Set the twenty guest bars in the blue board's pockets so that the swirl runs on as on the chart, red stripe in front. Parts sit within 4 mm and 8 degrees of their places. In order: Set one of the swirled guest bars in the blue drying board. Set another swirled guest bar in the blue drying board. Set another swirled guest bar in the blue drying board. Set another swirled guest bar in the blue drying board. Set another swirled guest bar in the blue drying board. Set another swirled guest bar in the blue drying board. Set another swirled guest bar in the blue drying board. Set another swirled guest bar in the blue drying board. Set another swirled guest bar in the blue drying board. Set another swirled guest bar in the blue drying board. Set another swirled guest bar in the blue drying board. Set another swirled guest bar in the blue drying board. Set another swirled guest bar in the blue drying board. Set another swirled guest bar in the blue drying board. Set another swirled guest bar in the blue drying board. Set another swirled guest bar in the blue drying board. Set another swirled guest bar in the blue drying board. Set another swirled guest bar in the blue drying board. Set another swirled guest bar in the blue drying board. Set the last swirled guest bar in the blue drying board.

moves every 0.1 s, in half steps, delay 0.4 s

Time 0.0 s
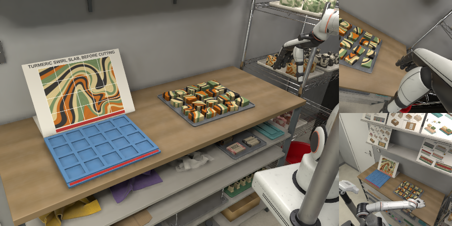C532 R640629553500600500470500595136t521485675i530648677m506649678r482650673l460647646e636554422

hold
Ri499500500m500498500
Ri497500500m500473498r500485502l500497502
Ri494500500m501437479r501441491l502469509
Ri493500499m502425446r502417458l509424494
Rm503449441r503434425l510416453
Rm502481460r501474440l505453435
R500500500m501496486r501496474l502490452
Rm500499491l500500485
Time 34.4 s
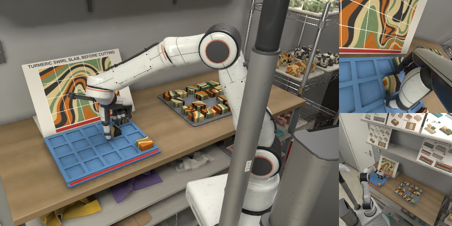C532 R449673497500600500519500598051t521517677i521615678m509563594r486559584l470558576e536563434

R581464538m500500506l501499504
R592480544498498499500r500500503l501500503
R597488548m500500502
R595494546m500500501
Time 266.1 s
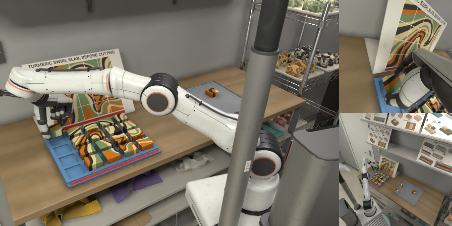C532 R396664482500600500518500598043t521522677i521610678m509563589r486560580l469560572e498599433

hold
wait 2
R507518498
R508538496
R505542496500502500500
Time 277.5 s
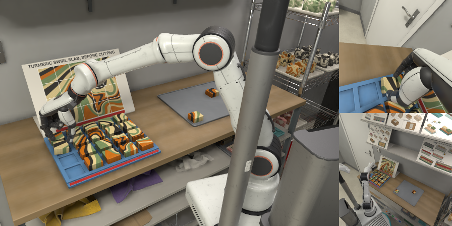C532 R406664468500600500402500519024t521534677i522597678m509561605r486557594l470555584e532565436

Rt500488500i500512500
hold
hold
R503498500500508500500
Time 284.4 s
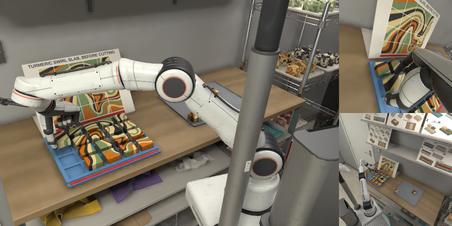C532 R406664468500600500519500598043t521523676i521611678m509564590r485560580l469559572e507584426

R503530500
R503518500
R503508500
R503506500
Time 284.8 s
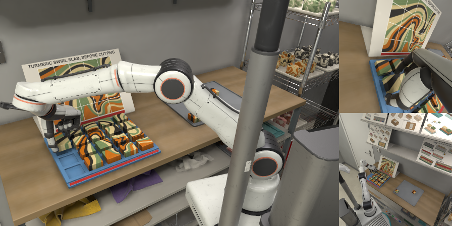C532 R406671469500600500521500598043t521523676i521611678m509564590r485560580l469559572e506586427

hold
hold
Rt500504500i500496500
Rt501500500i500499500
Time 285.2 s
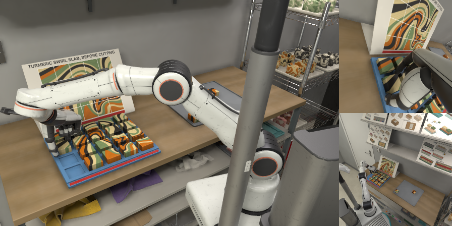C532 R406673469500600500521500598045t521521676i521611678m509564590r485560580l469559572e505587427

Rt500499500i500501500
Rt500498500i500502500
R503502500t500498500i500503500
Rt500498500
Rt500498500i500503500
Rt500498500
R503492500t500498500
R503474500t500498500i500502500r501500500l499500500
R515452506i501500500m500499504r501499502l499499502
R538438516t500501500i500499500m500499508r501496505l501496504
R564444531t500498500i500502500m500498510r500498508l501499506
R584464541m500500509r500499506l502497505
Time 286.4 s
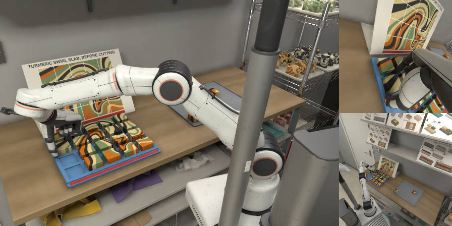C532 R406672469500600500521500598050t521518676i521615678m509564590r485560580l469559572e506586427

R596482545m500500506r499500504l501499507
R599490544m500500504r499500503l501499506
R601494546r500500503
R600496547r500500503
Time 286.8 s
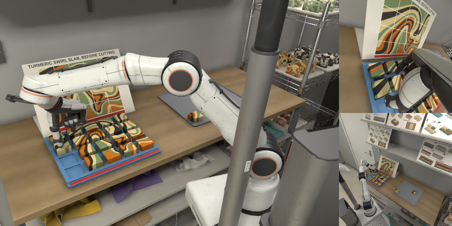C532 R416661473499600500521500598050t521517676i521616678m509561600r487557587l469557577e518574428

R600498547r500500503
R600498547500502497500
R600498547
R598498546
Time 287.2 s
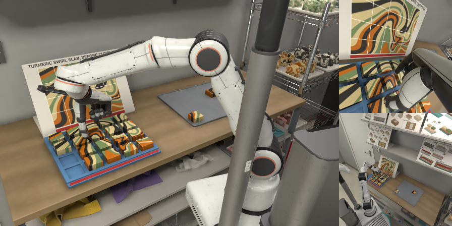C532 R437660483499600500521500598052t521516676i521617678m509561605r486557591l470555584e535563430

R598498546
R598498546
R600498547
R598498546
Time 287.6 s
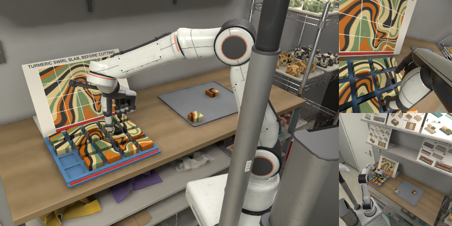C532 R458660494499600499521501598052t521516676i521617678m509562605r486557593l470555584e550557430

R598498546
R598498546
R600498547
R598498546503502500500
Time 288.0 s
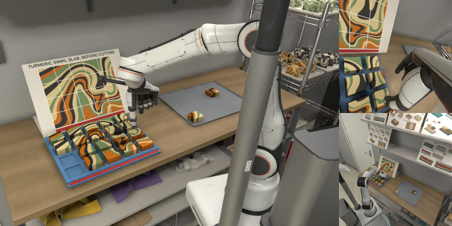C532 R480660505499600499521501598052t521516676i521617678m509562605r486557593l470555584e564554427

R598498546
R597498548
R597500548
R598504546502502497500
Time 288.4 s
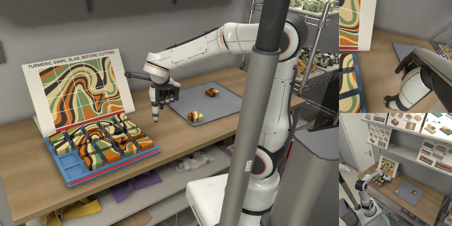C532 R501660515499600499521501598052t521516676i521617678m509562605r486557593l470555584e574553422

R594510545
R583520540
R564526531
R538530519
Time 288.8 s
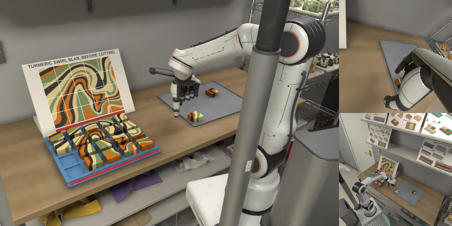C532 R522660525499600499522501598052t521516676i521617678m509562605r486557593l470555584e578553417

R517522510
R505510504
hold
hold
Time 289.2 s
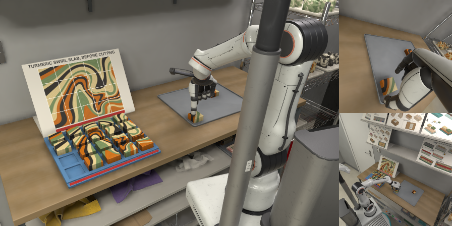C532 R538665533499600499522501598052t521516676i521617678m509562605r486557593l470555584e577553418

hold
hold
hold
R500500500
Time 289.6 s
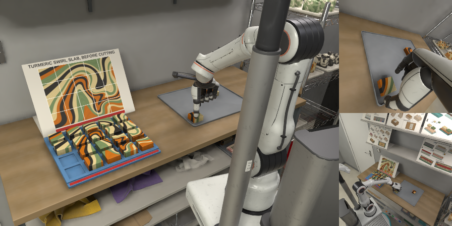C532 R539667534500600500522500597052t521516676i521617678m509562605r486557593l470555584e576553419

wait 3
R497516498
R492532494499498502500t500503500i500497500
R494536495t500506500i500495500
R498528499i500495500
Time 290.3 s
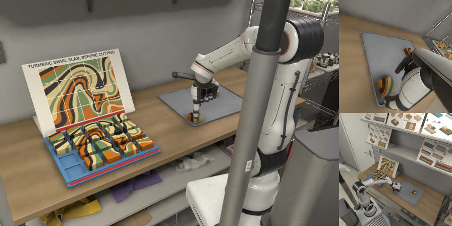C532 R539667534500600500522500597052t521516676i521617678m509562605r486557593l470555584e576553419

R501516498t500504500i500495500
R501506498t500504500i500495500
Rt500499500i500501500
Rt501502500i501497500
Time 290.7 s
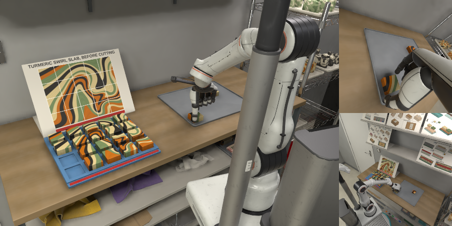C532 R538673533500600500522500598048t521519676i521614678m509562605r486557593l470555584e575553422

Rt501506500i501493500m500500496r500500496l501501497
Rt501507500i501492500l501501496
R503498500t500508499i500492499m500500495r500500496
R502482501i500491499m500500495r500500496l501501497
R498462499500498500500r500500496l501501497
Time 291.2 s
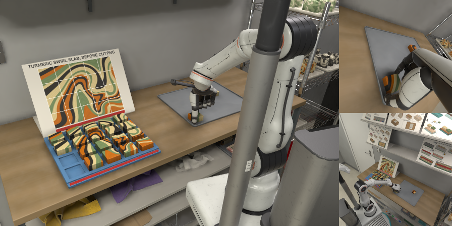C532 R538675533500600500522500598044t521521676i521612678m509562605r486557593l470555584e574553423

R483442490500486500500m500500496r500501496l500501497
R467436478500474500500m500500496r500501496l500500497
R446448465500460500500m500500496r500501496l500501497
R431468456500448500500m500500496r499501496l500501497
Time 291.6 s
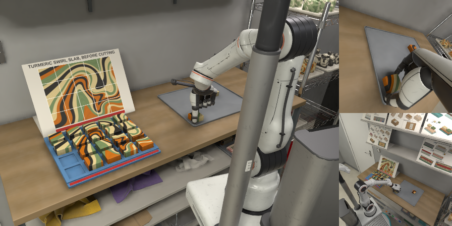C532 R538673534500600500521500598043t521522676i521610678m509562598r486557587l470557579e575553421

R424484451499444502500
R423490450499442502500m500502498r499502498l500501498
R426496452499444502500
R426498452498444503500
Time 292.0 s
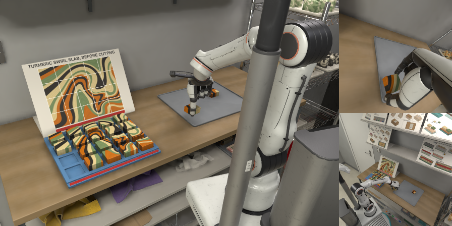C532 R529661527501600501498499600043t521522676i521610678m509562593r486558582l470558575e581554411

R426500452496444505500m500501499r500502499
R428500453496446505500
R426500452498446503500
R424498451498444503500
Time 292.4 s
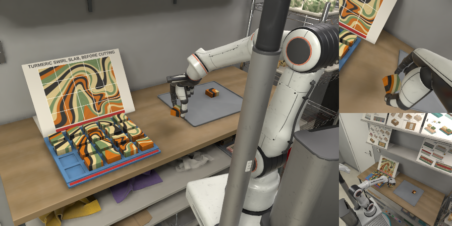C532 R513660517502600501457500590043t521522676i521610678m509564590r485560580l469559573e583554410

R426498449496444505500
R423498450496442505500
R424498451496444505500
R424498451496444505500
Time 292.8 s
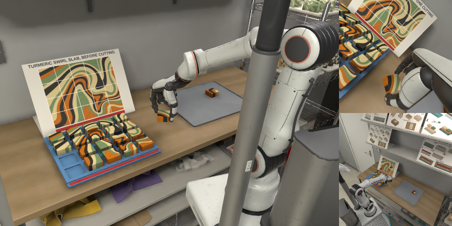C532 R496660506502600501424501565044t521522676i521610678m509564589r486561579l469559572e581554414

R424500451496444505500
R424500451498444503500
R424500451496444502500
R424498451496442502500
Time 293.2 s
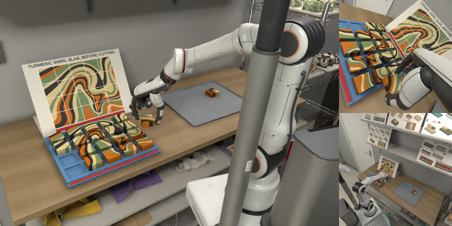C532 R479660495502600501404501526044t521522676i521610678m509564589r486561579l469559572e575553422

R424500451496442502500
R424500448496444502500
R426500449496444502500
R424498451498442503500
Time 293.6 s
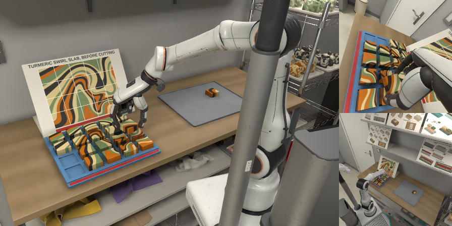C532 R465660486501600501401501489044t521522676i521610678m509564589r486561579l469559572e566554430

R424500451498442503500
R423500450496444502500
R424502451497446500500
R426504449497444500500
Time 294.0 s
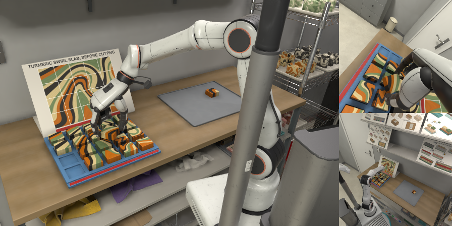C532 R448660475501600501415502448044t521522676i521610678m509564589r486561579l469559572e551558439

R430508453497448500500
R440512460497454500500
R456516469499466502500
R473520480499478502500
